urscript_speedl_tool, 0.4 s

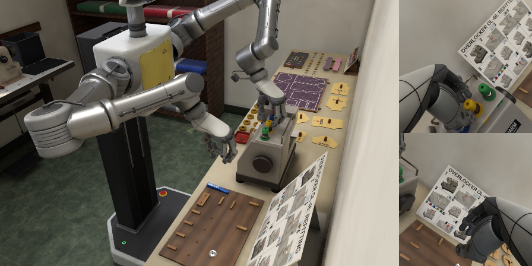R 35 602 782, 0 100 0, 90 0 -43, 26, tips 15 30 134, 26 72 136, 6 71 135, -11 43 71. L 223 623 1005, 0 100 1, -73 -1 68, 26, tips 15 -29 134, 26 -72 136, 7 -72 135, -11 -43 72. Base. Camera 894, -2 55 83, 100 4 0

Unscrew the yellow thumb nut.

speedl(in_tool([-0.001, 0.000, 0.000, 0.00, 0.00, 0.00]), a=5) # right
rq_move(192) # right
set_thumb([0.000, 0.000, 0.000]) # right
set_index([0.000, 0.000, 0.000]) # right
set_middle([0.000, 0.000, 0.000]) # right
set_ring([0.000, 0.000, 0.000]) # right
speedl(in_tool([-0.001, -0.002, 0.001, 0.01, 0.00, 0.33]), a=5) # left
rq_move(191) # left
set_thumb([0.000, 0.000, 0.000]) # left
set_index([0.000, 0.000, 0.000]) # left
set_middle([0.000, 0.000, 0.000]) # left
set_ring([0.000, 0.000, 0.000]) # left
set_base([0.000, 0.000, 0.000])
